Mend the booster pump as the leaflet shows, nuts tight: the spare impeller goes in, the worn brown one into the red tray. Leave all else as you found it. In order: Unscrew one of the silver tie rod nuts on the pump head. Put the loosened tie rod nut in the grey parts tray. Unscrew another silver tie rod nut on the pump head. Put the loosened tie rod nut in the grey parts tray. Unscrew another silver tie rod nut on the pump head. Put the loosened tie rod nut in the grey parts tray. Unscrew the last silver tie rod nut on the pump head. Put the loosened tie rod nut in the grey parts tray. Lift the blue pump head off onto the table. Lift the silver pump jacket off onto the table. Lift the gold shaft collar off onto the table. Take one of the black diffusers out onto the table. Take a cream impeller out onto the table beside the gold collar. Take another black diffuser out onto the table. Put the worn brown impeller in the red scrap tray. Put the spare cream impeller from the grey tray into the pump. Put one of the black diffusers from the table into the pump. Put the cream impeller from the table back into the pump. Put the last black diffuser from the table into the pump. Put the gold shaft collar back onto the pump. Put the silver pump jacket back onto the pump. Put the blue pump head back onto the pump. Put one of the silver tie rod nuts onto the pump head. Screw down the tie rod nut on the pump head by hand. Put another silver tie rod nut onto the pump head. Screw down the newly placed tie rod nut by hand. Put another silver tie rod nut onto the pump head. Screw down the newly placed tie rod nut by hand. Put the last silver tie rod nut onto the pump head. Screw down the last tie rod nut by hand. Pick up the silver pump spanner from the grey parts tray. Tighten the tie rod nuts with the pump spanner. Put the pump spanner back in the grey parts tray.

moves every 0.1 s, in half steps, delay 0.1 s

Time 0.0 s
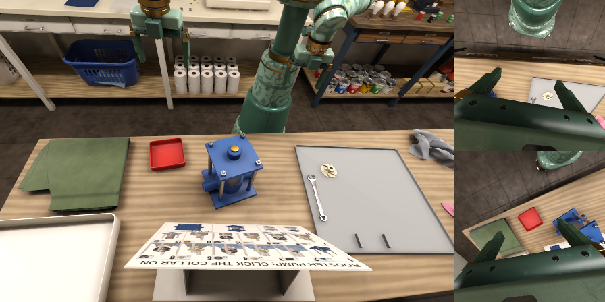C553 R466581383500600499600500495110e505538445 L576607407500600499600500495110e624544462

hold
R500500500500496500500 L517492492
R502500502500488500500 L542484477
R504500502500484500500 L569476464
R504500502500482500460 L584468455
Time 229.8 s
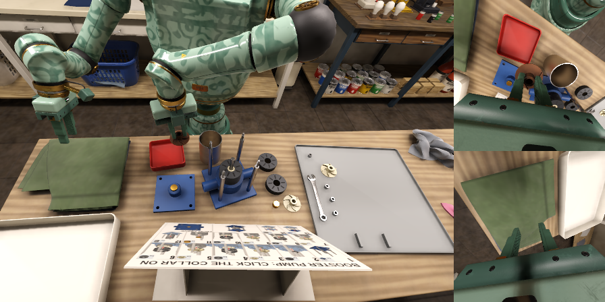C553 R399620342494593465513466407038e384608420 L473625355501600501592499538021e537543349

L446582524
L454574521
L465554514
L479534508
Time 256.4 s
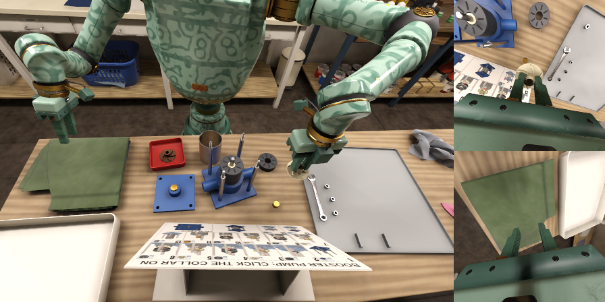C553 R399620342494593465513466407038e384608420 L554608325500600500598500520021e606542372

L393490532500484502500
L393494532500486502500
L395500532500486502500
L403516529500486500500
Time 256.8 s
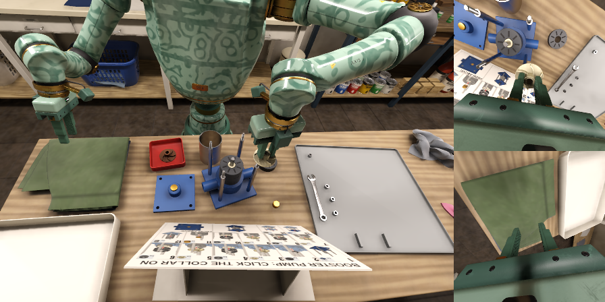C553 R400620342494593465513466407038e384608420 L532606332500600500595500531021e594538362

L418532523500488500500
L451544515
L481544506500498502500
L498530502
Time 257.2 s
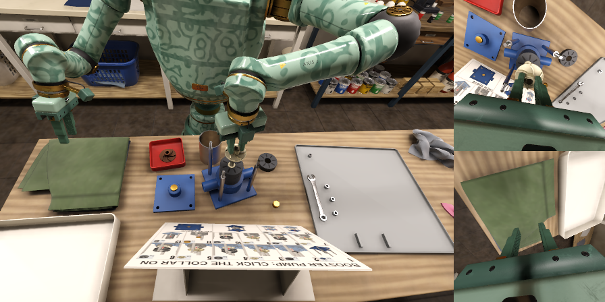C553 R399620342494593465513466407038e384608420 L518613336501600500593499538021e584541357

hold
hold
hold
hold
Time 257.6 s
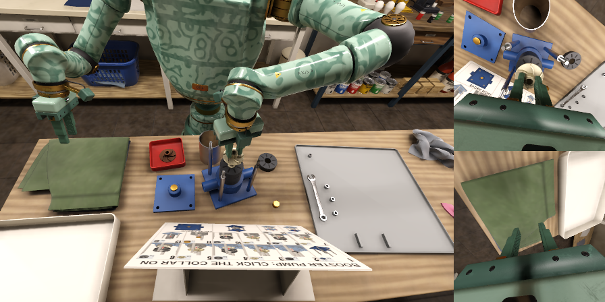C553 R399620342494593465513466407038e384608420 L518616336500600500593500538021e584542357

hold
hold
L500510502
L500522502
L500530502
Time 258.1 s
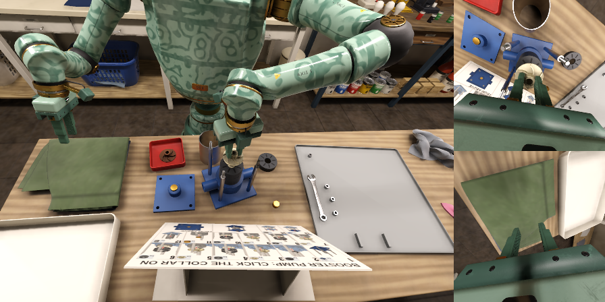C553 R399620342494593465513466407038e384608420 L518618336500600500593500538021e584544356

L500530500
L500530502
L500530502
L500526500
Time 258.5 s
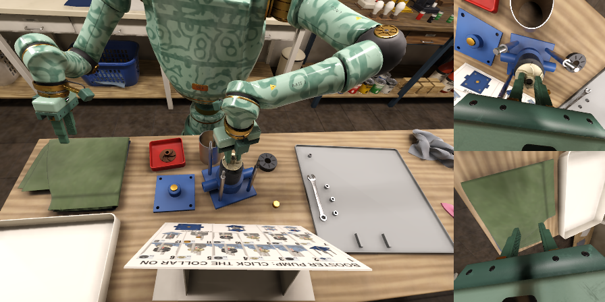C553 R399620342494593465513466407038e384608420 L518624336500600500593500538021e583548356

L500518500
L500510502
hold
hold
